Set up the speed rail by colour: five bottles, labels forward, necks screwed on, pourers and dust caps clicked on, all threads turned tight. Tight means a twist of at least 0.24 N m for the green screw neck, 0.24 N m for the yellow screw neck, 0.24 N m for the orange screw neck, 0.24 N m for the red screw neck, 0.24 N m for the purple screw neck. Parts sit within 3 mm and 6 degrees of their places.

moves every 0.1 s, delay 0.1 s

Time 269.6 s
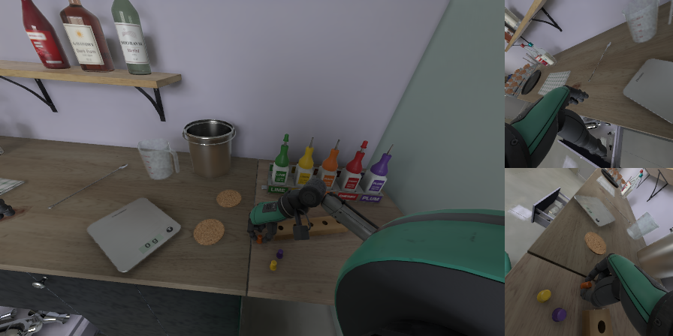C534 R507617329500600500403500525003t515534625i515561626m506544574r490540566l479539559e593589274 L375583304500600499558500418096t515512623i521394624m504394625r487393622l472396602e401589220 E464529

Rt501506498i501494498m500500499r500500499
Rt501510496i501491496m500500497r500500497l501500497
Ri501491497
R500498500m500500497r500500497
R500492500m500500497r500500497l501500498
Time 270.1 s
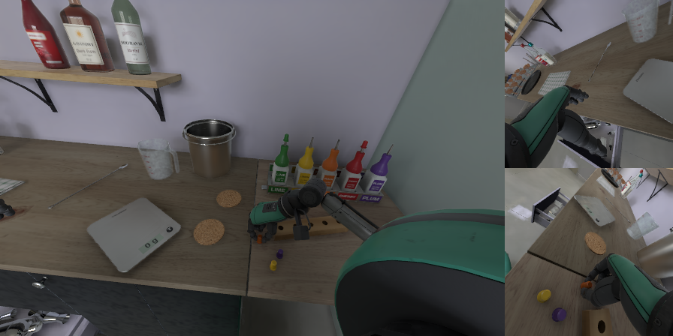C534 R507617329500600500403500525002t515535624i516560625m506544572r490540563l479539557e593589274 L375583304500600499558500418096t515512623i521394624m504394625r487393622l472396602e401589220 E464529

R501485501m500500497l500500498
R507477506m500500497r500500497l500500498
R514471512m500500497l500500498
R523468521m500500497r500501497l500501498
R529468527
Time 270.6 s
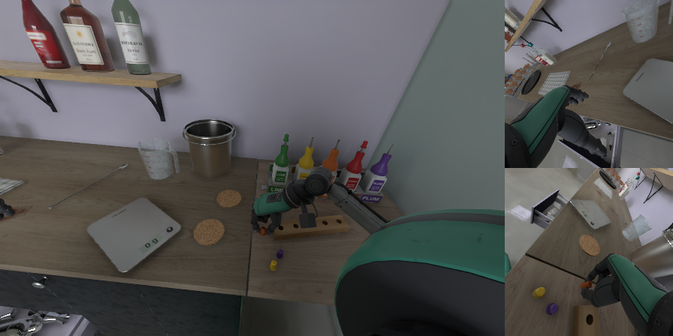C534 R511606333500600500403500525002t515536624i516560625m507544567r491540559l479539554e594586278 L375583304500600499558500418096t515512623i521394624m504394625r487393622l472396602e401589220 E464529

R533468530t502509498m500500497l500501498
R533467531499499500500r499501499
R533467531
R534467531500500500500
R534468531t501509497m500501499r500501499l500501499
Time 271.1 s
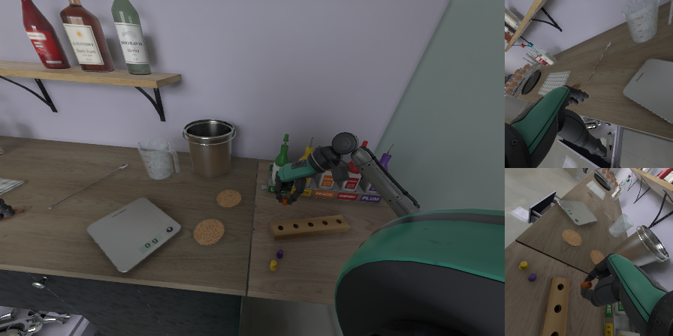C534 R528590348500600499403500524002t515535625i516560625m507544564r490542557l478541551e595580287 L375583304500600499558500418096t515512623i521394624m504394625r487393622l472396602e401589220 E464529

R534468530
R533467530
R533467531
R533467531
R534468530
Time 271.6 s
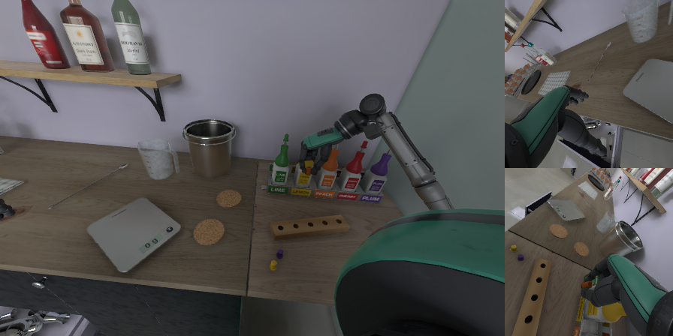C534 R545573364499600499403500524002t515536624i516560625m507545563r490542556l478542551e596566297 L375583304500600499558500418096t515512623i521394624m504394625r487393622l472396602e401589220 E464529

R534467530
R533467530
R533468530
R532470529
R529473526
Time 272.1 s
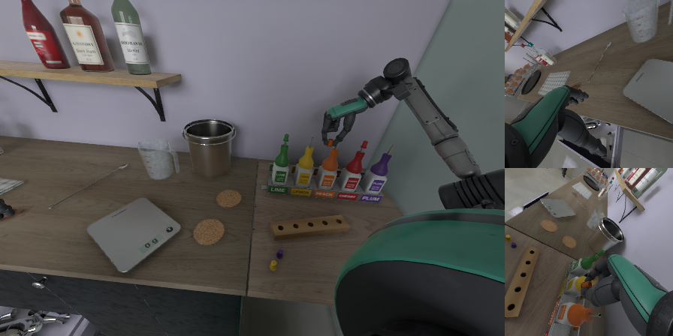C534 R563556380500600499403500524002t515536624i516560625m507545563r490542556l478542551e596541305 L375583304500600499558500418096t515512623i521394624m504394625r487393622l472396602e401589220 E464529

R523480521e487452508
R514496514
R507511507
R503514503
R501511500
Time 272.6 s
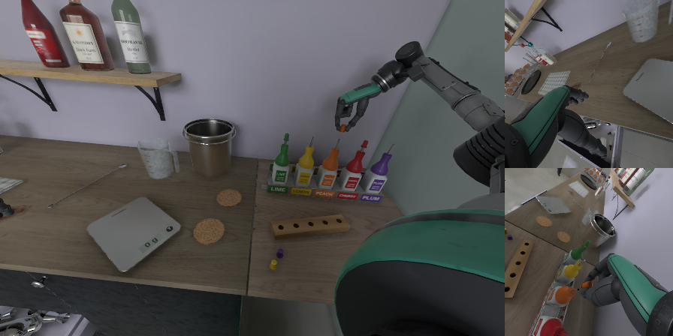C534 R571552387500600499403500524002t515536624i516560625m507545563r490542556l478542551e593529307 L376582304500600499558500418096t515512623i521394624m504394625r487393622l472396602e401589220 E464529

R500506499
hold
hold
hold
R500503500
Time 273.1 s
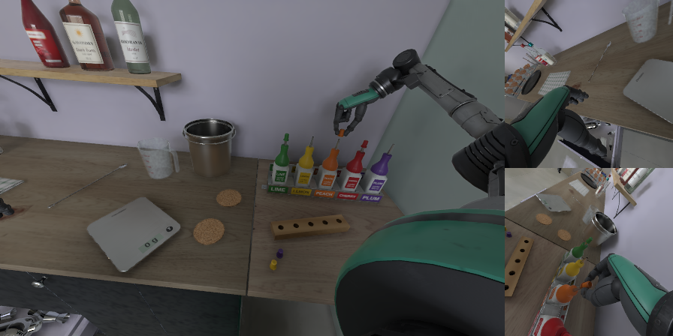C534 R571555388500600500403500525002t515536624i516560625m507545563r490542556l478542551e593530306 L376582304500600499558500418096t515512623i521394624m504394625r487393622l472396602e401589220 E464529

R500506499500500501500
R500508498
R500509499500500501500
R500508499
R500507500
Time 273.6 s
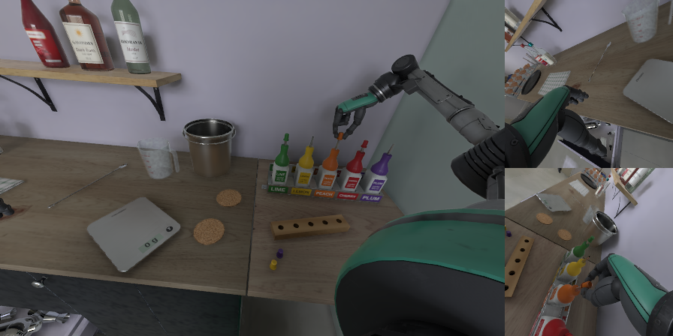C534 R571558387499600499403499525002t515536624i516560625m507545563r490542556l478542551e595534306 L376582304500600499557500418096t515512623i521394624m504394625r487393622l472396602e401589220 E464529

hold
hold
hold
Rt502512496i502488496m500499501l500500501
R500500499t503521492i504480492r500500501
R501503500t504529487i506472487
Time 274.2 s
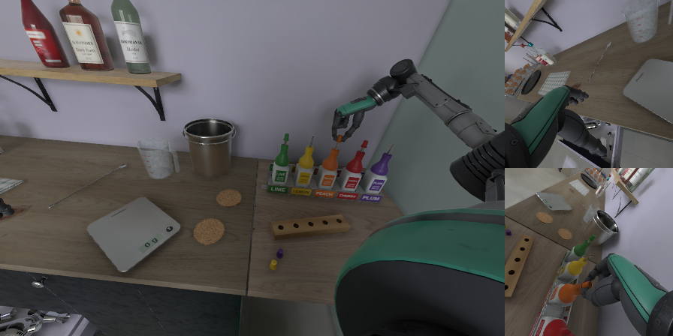C534 R571560387499600499403499525001t515536624i516560625m507545563r490542556l478542551e595535306 L376582304500600499558500418096t515512623i521394624m504394625r487393622l472396602e401589220 E464529

R501506500499500500500i505471486r500501500
R501511500
R502513501498500500500m500501499
R503515501r500500499
R504519502498500499500
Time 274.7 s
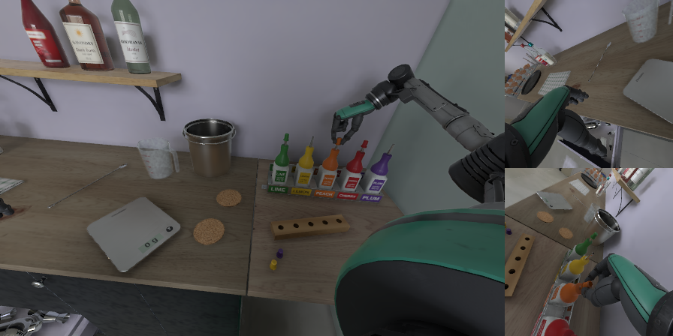C534 R572563388498600498403499524000t514537624i516559625m507545563r490543557l478542551e595535306 L376582304500600500558500418096t515512623i521394624m504394625r487393622l472396602e401589221 E464529

R504522503
R505524503497500498500
R506524503
hold
hold
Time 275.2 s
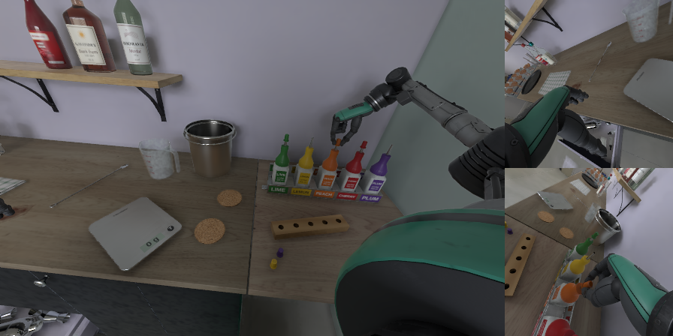C534 R572564389499600498403499524000t514537624i516559625m507545563r490543556l478542551e595534308 L376582304500600500558500418096t515512623i521394624m504394625r487393622l472396602e402589222 E464529

R505523503
R505520503498501499500
R504515502
R502508501499500500500
R501502500500500500500
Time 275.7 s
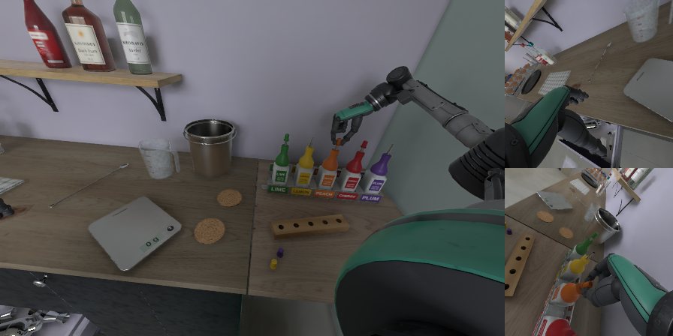C534 R572563388499600498403499525000t514536624i516558625m507545563r490543556l478542551e595535307 L376582304500600500558500418096t515512623i521394624m504394625r487393622l472396602e401589221 E464529

R501498500
R500496500500500500500
hold
hold
hold
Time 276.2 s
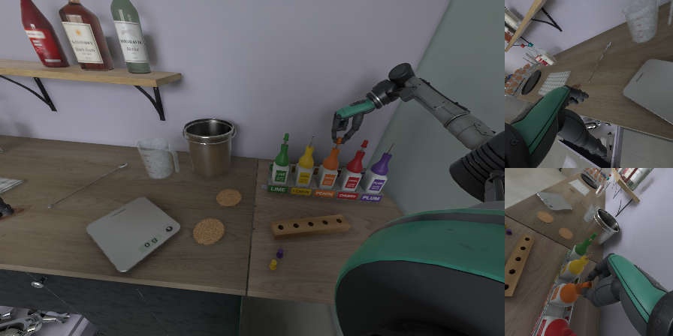C534 R571562387498600498403499525001t514536624i516558625m507545563r490543556l478542551e595535306 L376582304500600499558500418096t515512623i521394624m504394625r487393622l472396602e401588220 E464529

hold
R500501500
R499502500t503522491i504479491
R499501500t501508498i501493498
Rt500499500i500501500
R500499500t500499500
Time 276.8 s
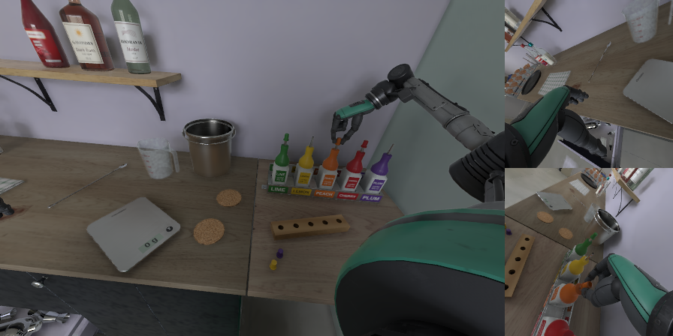C534 R571562387498600498403499525003t514535624i516560625m507545563r490543556l478542551e595535306 L376582304500600499557500418096t515512623i521394624m504394625r487393622l472396602e401589220 E464529

Rt500499500i499501500
Rt500498500i499502500
R500499499t501493500i500505500m500500502r500499501l500499501
R500493499t501491500i500508500m500501504r500497503
R500486499500499500500t501494500i500505500m500499505r500498506l501497503
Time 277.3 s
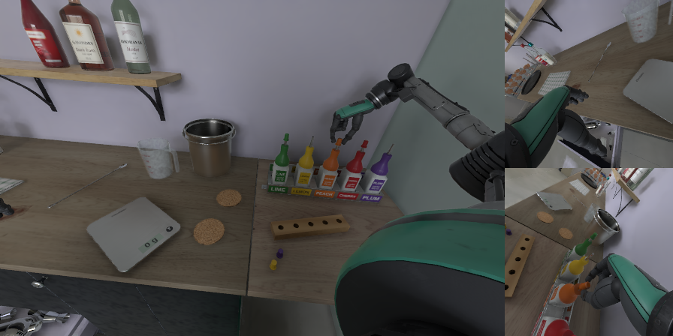C534 R571561387498600498403499525013t514528624i515566625m507546565r490541557l478541552e595535306 L376582304500600499558500418096t515512623i521394624m504394625r487393622l472396602e401589220 E464529

R498480498m500498507l501499505
R495482495500498500500m500497505r500500503l501499505
R490495486500497500500m499499505r500500502
R484510476500496500500m499500502r500500502
R477522468500496500500m500501502r500500502l500500502e508561490
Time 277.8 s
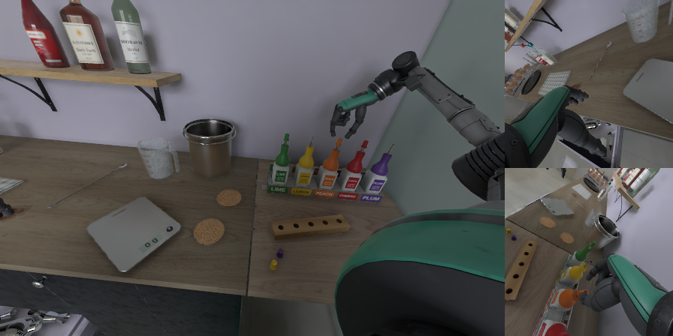C534 R567557382499600498402499520015t514525624i515568625m506543573r490540563l479539558e596540305 L376582304500600499558500418096t515512623i521394624m504394625r487393622l472396602e401589220 E464529

R473527463500495500500r500500502e502562489
R472529460500495500500r500500502
R471529459500495500500m500500501
R471529459499495500500e500538478
R471529460499494500500e504528474
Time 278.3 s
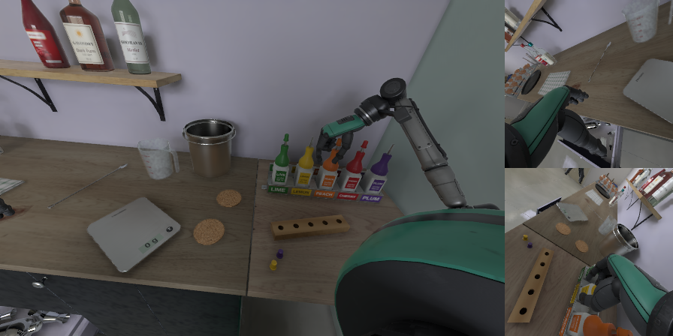C534 R553572362499600500401499512016t514525624i515568625m507543574r490540566l478539560e596569296 L375582304500600499558500418096t515512623i521394624m504394625r487393622l472396602e401589220 E464529

R471529459499494500500e503525474
R471529459499494500500
R470530459499494500500
R470530459499495500500
R470529459500495500500
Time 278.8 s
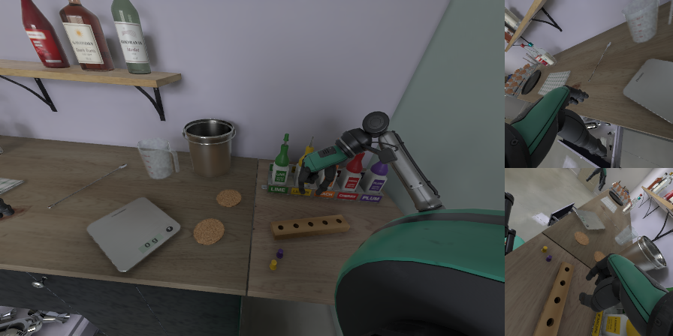C534 R538587341500600500400500502016t514525624i515568625m507543574r490540566l478539560e595582282 L376582304500600499558500418096t515512623i521394624m504394625r487393622l472396602e401589220 E464529

R471529460500494500500
R471529460500494500500
R472528461499495501500
R477528468500496501500
R483528476500496500500
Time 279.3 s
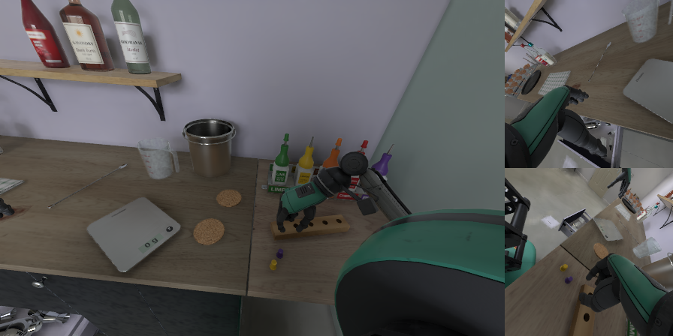C534 R523602322500600500400500493016t515525624i515568625m507543574r490540566l478539560e594590268 L376582304500600499558500418096t515512623i521394624m504394625r487393622l472396602e401589220 E464529

R491525487500497500500
R497519495500498500500
R500511500
hold
hold
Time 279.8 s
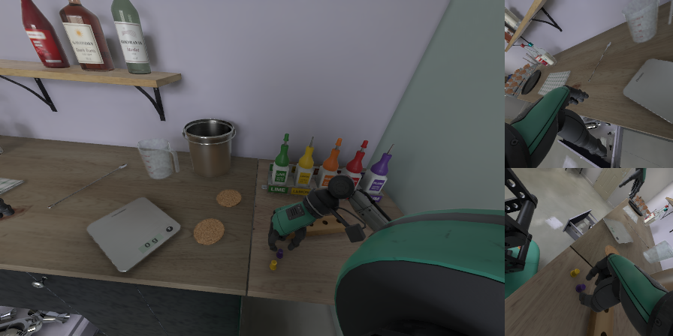C534 R521610318500600500400500490016t515525624i515568625m507543574r490540566l478539560e593591264 L376582304500600499558500418096t515512623i521394624m504394625r487393622l472396602e401589220 E464529

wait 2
R500505500
R500511500t501503500i500498500
R500515500t501505500i500496500
R500514501i500495500
R500509501t500504500i500495500
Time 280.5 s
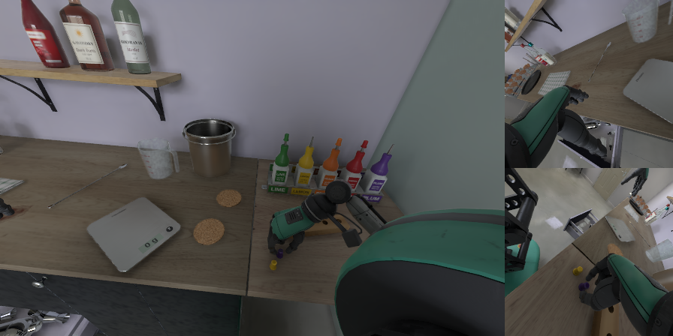C534 R521615318500600500400500490010t515529624i515565625m507543574r490540566l478539560e593591262 L375582304500600499558500418096t515512623i521394624m504394625r487393622l472396602e401589220 E464529

Rt500504500i500495500
Rt499504500i500495500
Rt500504500i501495500
Rt500502500
Rt501504499i501496499m500500499
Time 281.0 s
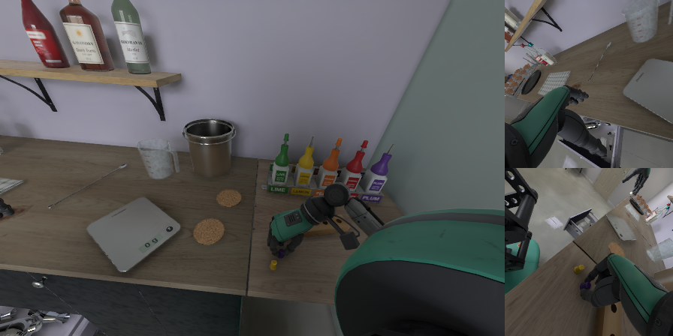C534 R521616319500600500400500490004t515533625i516559626m507543574r490540566l478539560e593591261 L375582304500600499558500418096t515512623i521394624m504394625r487393622l472396602e401589220 E464529

Rt501508497i501492497m500500497r500500497l501500498
R500498500t501509497
R500492500499501501500t501510497i501491497m500500497r500500497l501500497
R502485501499503501500m500500497r500500497
R508478505500507500500m500500497r500500497l501500497
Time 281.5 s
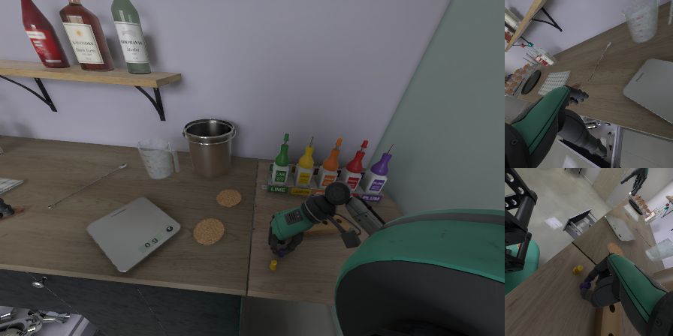C534 R521613319499600499400499492002t515534624i516559625m507544570r490540562l479539556e593591262 L376582304500600499558500418096t515512623i521394624m504394625r487393622l472396602e401589220 E464529

R516474511500511499500m500500497r500500497
R526473518500514500500
R534474524500515500500m500500497r500501497l500500498
R539475527500516500500
R541474528500517500500m500500497l500501498
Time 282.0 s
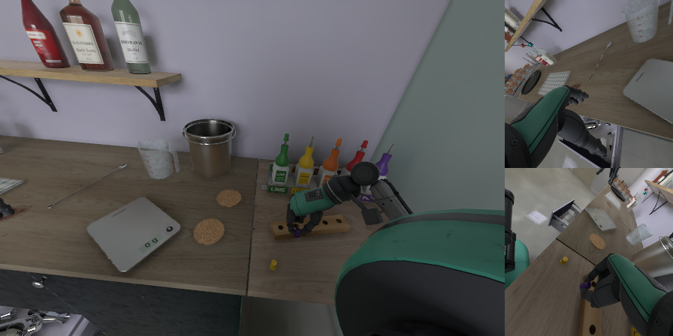C534 R535600328499600500401499516002t515534624i516559625m507544566r491541558l479539553e594591263 L375582304500600499558500418096t515512623i521394624m504394625r487393622l472396602e401589220 E464529

R541474529500517499500
R540473529500517499500m500501498r499501499l500501499
R540474528500517499500
R541474528500517500500
R541473528500517499500r500501499l500501499
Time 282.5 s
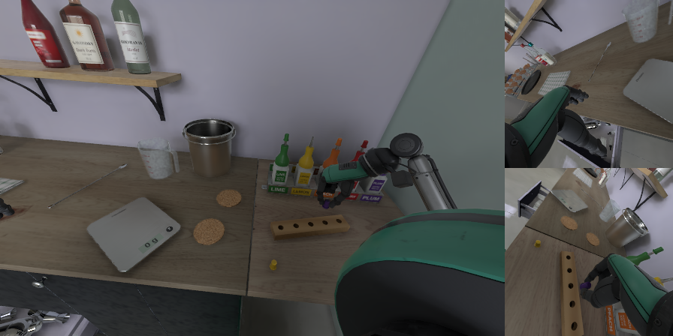C534 R556586343499600500411499545003t515534624i516559625m507545563r490542557l479540552e596587270 L376582304500600499557500418096t515512623i521394624m504394625r487393622l472396602e401589220 E464529

R541473528500517499500e509482517
R540473528500517499500e509480517
R540473529500517499500e508480517
R540473529501517499500e507479518
R541474529501517499500
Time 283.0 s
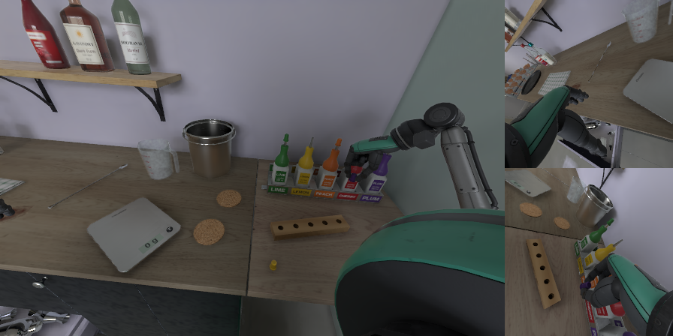C534 R577572358499600499429500570003t515534624i516559625m507545563r490542556l478541551e600577280 L375582304500600499557500418096t515512623i521394624m504394625r487393622l472396602e401589220 E464529

R541474528500517499500
R540473528500517499500
R540473528500517499500
R541473529501517499500
R541474529501518499500
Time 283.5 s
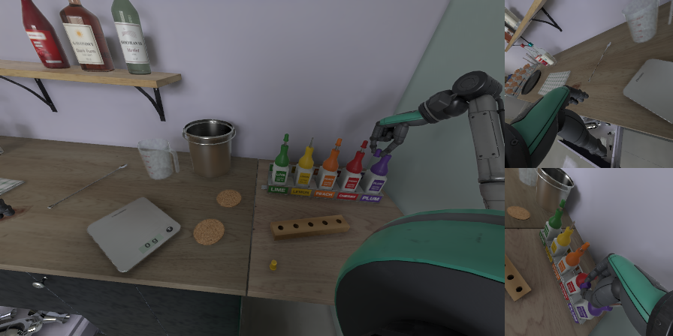C534 R598558372499600499453500588003t515534624i516559625m507545563r490542556l478541551e602563290 L375582304500600499558500418096t515512623i521394624m504394625r487393622l472396602e401589220 E464529

R539475528500517498500
R535478524500515498500
R528483520501512498500
R519498513501510499500
R510511507500508499500
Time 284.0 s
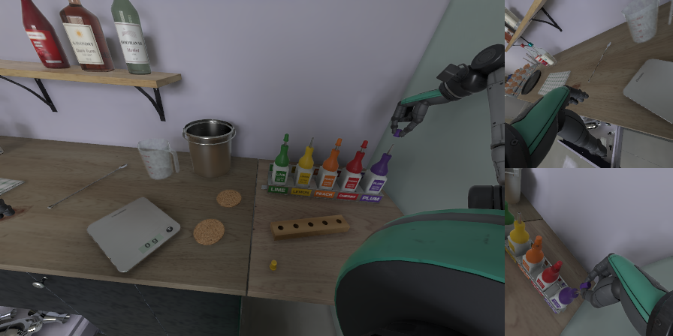C534 R614549383499600500476500597003t515534624i516559625m507545563r490542556l478541551e601549297 L375582304500600499558500418096t515512623i521394624m504394625r487393622l472396602e401589220 E464529

R504516503500505499500
R501512501501503499500
R500507500
hold
hold
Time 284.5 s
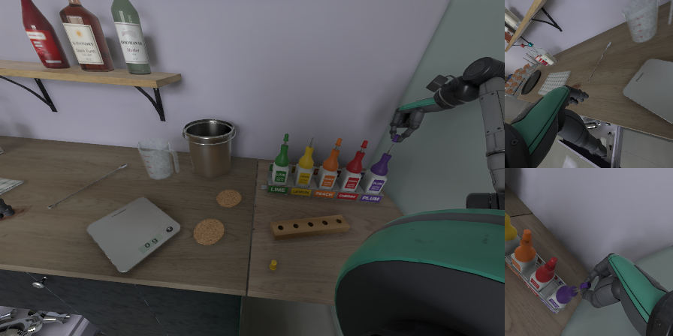C534 R615555384500600500481500598003t515534624i516559625m507545563r490542556l478541551e601553296 L375582304500600499558500418096t515512623i521394624m504394625r487393622l472396602e401589220 E464529

R500502499
R500505499502500500500e503505494
R500508499
R500509498502500500500
R500507499
R500506500
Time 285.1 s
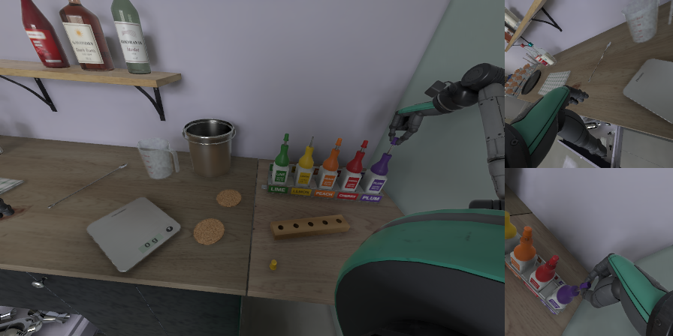C534 R615558384500600503481497598003t515534624i516559625m507545563r490542556l478541551e602556293 L375582304500600499558500418096t515512623i521394624m504394625r487393622l472396602e401589220 E464529

R500503500
hold
hold
Rt501511497i502488496
R500501500t502520493i504479492m500500501r500500501l500500501
R500503500t503529488i505472486
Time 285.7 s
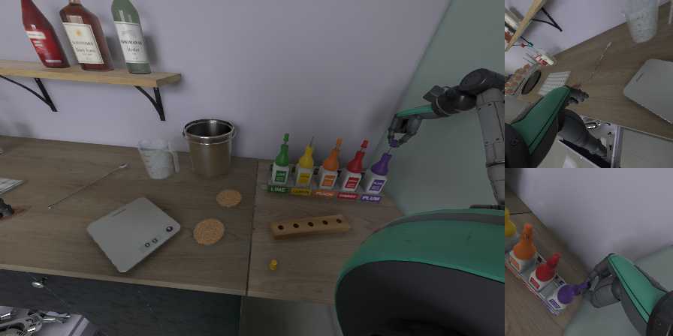C534 R615559384500600503481497598002t515534624i517558625m507545563r490542556l478541551e602557293 L376582304500600499558500418096t515512623i521394624m504394625r487393622l472396602e401589220 E464529

R500507499i503471486m499500500
R501511499500500499500t507528488i501472485m500500499r500501499
R501514500l500500499
R502515501499500500500t509529487i505472486
R504520501497500501500
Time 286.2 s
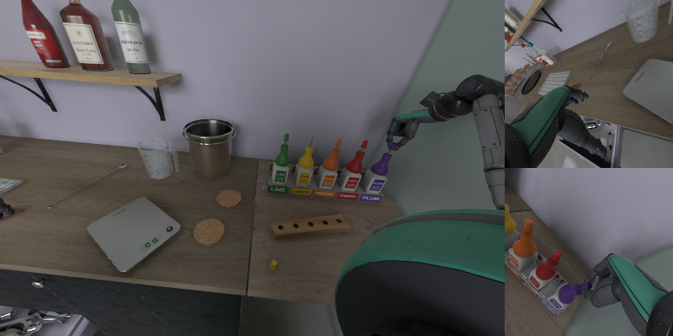C534 R615562384501600504481496598001t512535624i516557625m507545563r490543556l478541551e603559292 L376582304500600500558500418096t515512623i521394624m504394625r487393622l472396602e401589221 E464529

R506523501t506529487
R506524501496501500500
R506524501
hold
hold
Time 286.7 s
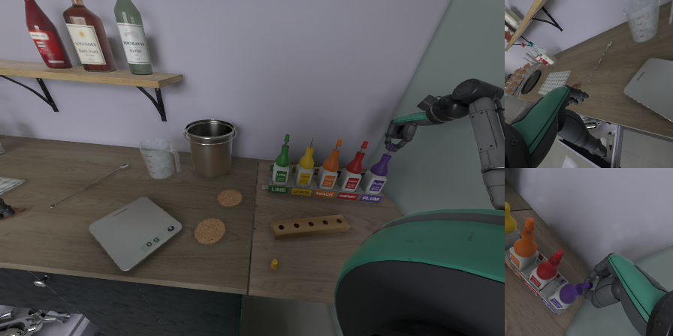C534 R616563385501600503481497598000t511536623i517557625m507545563r490543556l478541551e603559293 L376583304500600500558500418096t515512623i521394624m504394625r487393622l472396602e402589221 E464529

hold
R506519501
R505514500498500501500
R503507500499500500500
R501500500500500500500
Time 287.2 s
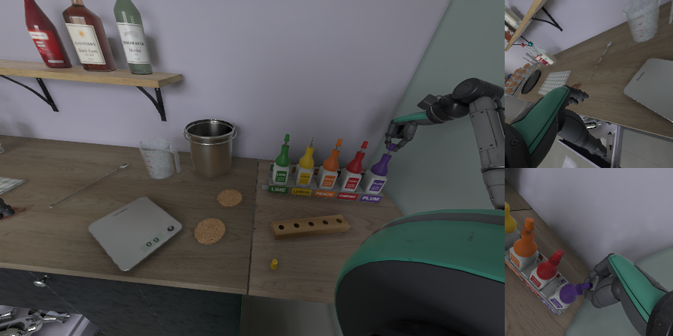C534 R616563384500600503481497598000t511536624i517557625m507545563r490543556l478541551e603559292 L376582304500600500558500418096t515512623i521394624m504394625r487393622l472396602e402589221 E464529

R501497500
R500495499
R500495499
R499496500501500500500
hold
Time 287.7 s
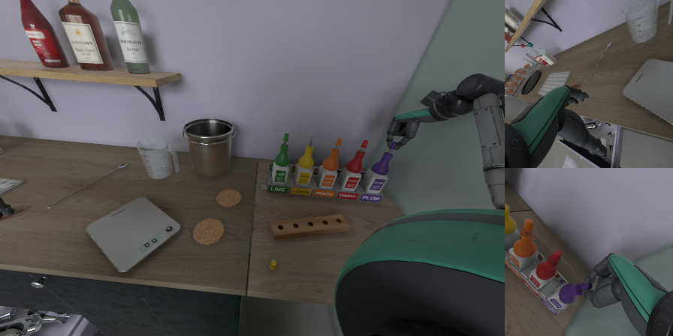C534 R616561384500600503481497598001t511535624i517557625m507545563r490543556l478541551e602559292 L376582304500600499558500418096t515512623i521394624m504394625r487393622l472396602e401588220 E464529

R500500500
hold
hold
R499501500
R499502500
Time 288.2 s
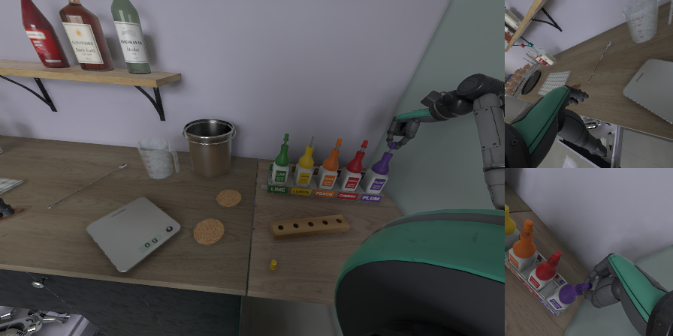C534 R615562384500600504481496598001t511535624i517557625m507545563r490543556l478541551e602559292 L376582304500600499557500418096t515512623i521394624m504394625r487393622l472396602e401589220 E464529

R499503501
Rt505519493i503481492
Rt501505499i501495499
Rt500499500i499501500
Rt500498500i498501500
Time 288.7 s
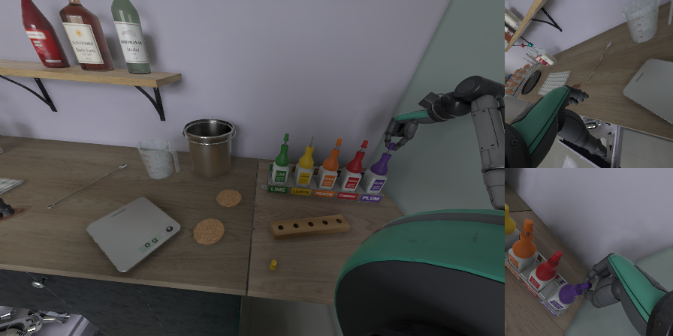C534 R615562384500600504481496598003t511534624i518558626m507545563r490543556l478541551e602559292 L376582304500600499558500418096t515512623i521394624m504394625r487393622l472396602e401589220 E464529

Ri499502499
Rt500498500
R500498500t502494500i499507500m500500502r500499502l500499501
R500492500t503492500i498509500m500500504r500497503l501497503
R499485499500498500500t503495500m500499504r500498506l501498505
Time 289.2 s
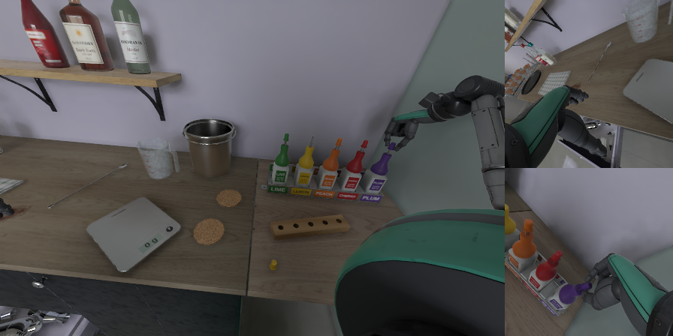C534 R615561384500600504481497598013t512527624i516565625m507545565r490542558l478540552e602559292 L375582304500600499558500418096t515512623i521394624m504394625r487393622l472396602e401589220 E464529

R498480498500495500500i499503500m499500506r500499504
R494481496500492500500m500500503
R486492490500489500500t501500500m500500502r500500502l500500502
R477506482499487500500m500500502e502513490
R469515475499484500500r500500502l501500502e503521484
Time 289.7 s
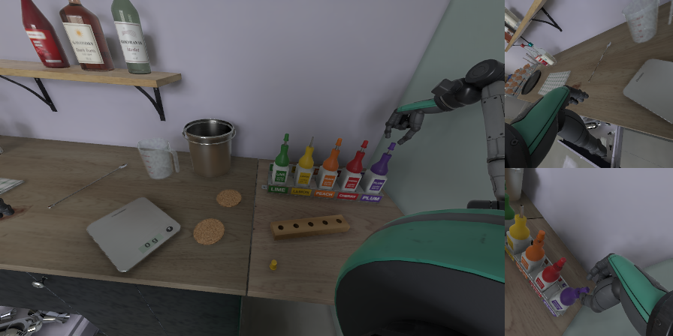C534 R610556380500600503466497594016t514525624i515569625m507544570r490540563l478539557e602558292 L375582304500600499558500418096t515512623i521394624m504394625r487393622l472396602e401589220 E464529

R463518472499482500500m500500502r500500502l501500502
R461521470499481500500m500500502r500500502
R460521471499480501500m500500502r500500502l500500501
R460520470499480501500
R460520470499480501500m500500501
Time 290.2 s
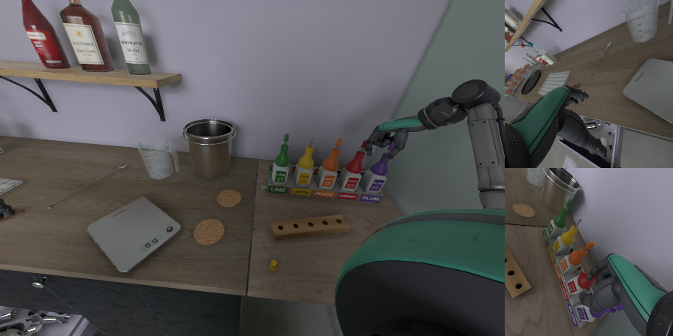C534 R590566365500600502437498578016t515525624i515569625m507544573r490540566l479539559e601571284 L375582304500600499558500418096t515512623i521394624m504394625r487393622l472396602e401589220 E464529

R461520470499481500500e496520483
R461520471499480500500e501512479
R460520471499480501500e503508478
R460520470499480501500e500510481
R460520470499481501500e497512485
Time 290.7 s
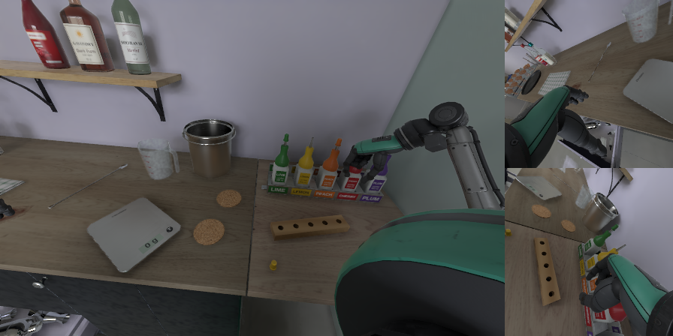C534 R569577350500600502414499551016t515525624i515569625m507544574r490540566l479539559e601578274 L375582304500600499558500418096t515512623i521394624m504394625r487393622l472396602e401589220 E464529

R460520470499481500500
R460521470499480500500
R460520470499480500500
R460520470499480501500
R460520470499481501500
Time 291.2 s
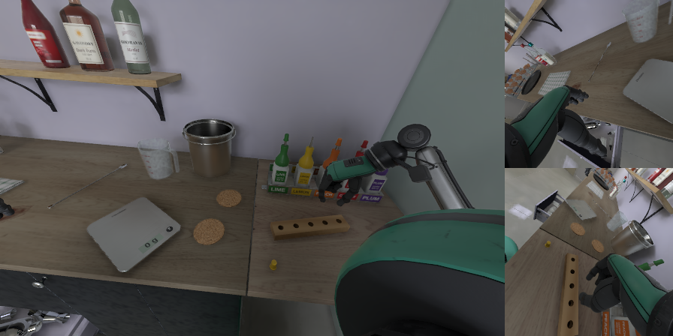C534 R549587335500600501402500519016t515525624i515569625m507544574r490540566l479539559e598584269 L375582304500600499558500418096t515512623i521394624m504394625r487393622l472396602e401589220 E464529

R460520471499481500500
R460519471499481500500
R460519470499480500500e501499500
R460519470500480501500e501497503
R461519471500481501500
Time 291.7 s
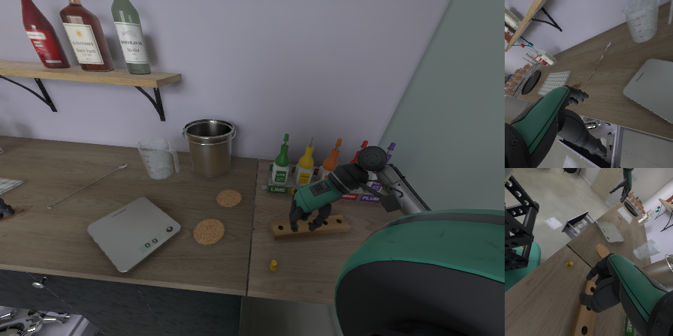C534 R528597320500600500401500484016t515525624i515569625m507544574r490540566l479539559e598585268 L375582304499600499558500418096t515512623i521394624m504394625r487393622l472396602e401589220 E464529

R464520473500482500500
R471522479500484500500
R480522485500487501500
R490520493500491501500
R497516498500494501500
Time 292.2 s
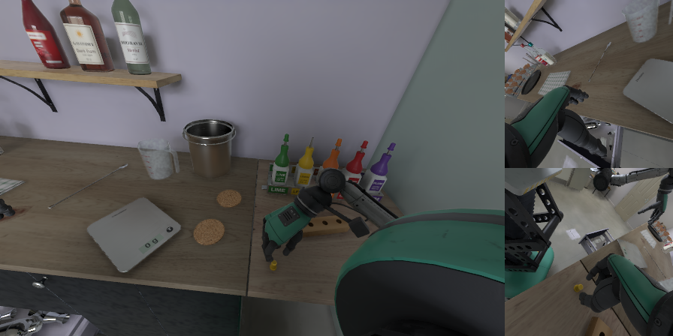C534 R516608310500600500409500459016t515525624i515569625m507544574r490540566l479539559e598583273 L375583304500600499558500418096t515512623i521394624m504394625r487393622l472396602e401589220 E464529

R500509500500497500500
hold
hold
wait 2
R500506501
R500512502t500502500i500498500
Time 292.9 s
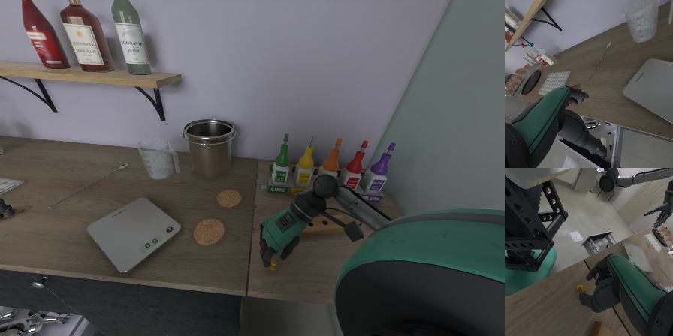C534 R515610310500600500410500457016t515525624i515569625m507544574r490540566l479539559e598583273 L375582304500600499558500418096t515512623i521394624m504394625r487393622l472396602e401589220 E464529

R500514502t500504500i500496500
R500513501i500495500
R500508500t500503500i500495500
Rt500503500i500495500
Rt500503500i500495500
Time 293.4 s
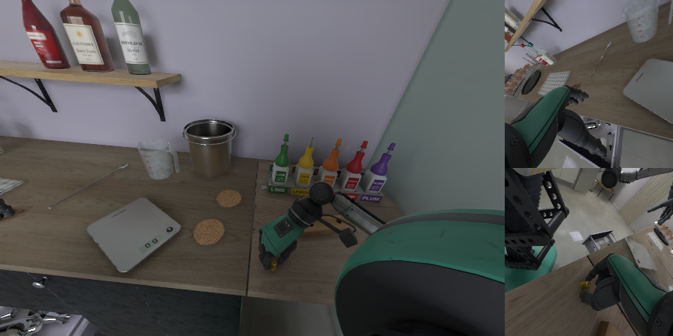C534 R515616311500600500410500457009t515530624i515563625m507544574r490540566l479539559e598584272 L375582304500600499558500418096t515512623i521394624m504394625r487393622l472396602e401589220 E464529

R500500500t500503500i501495500
Rt500503500i501495500
Rt500499500i500499500
Rt500504499i500495498r500500499
R500499500t501508498i501492497m500500497r500500497l501500497
